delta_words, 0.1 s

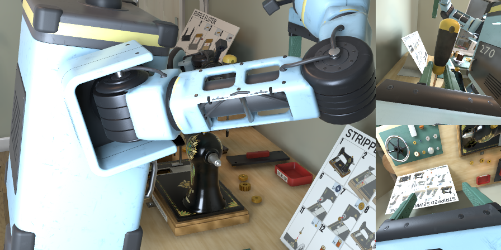R 232 286 1029, 0 100 0, -33 0 94, 110. L 99 412 1329, 24 7 -97, -97 0 -24, 26. Base. Camera 696, 0 35 94, 100 0 0

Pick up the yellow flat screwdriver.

R right 0 L right 0 close 26 B499502500
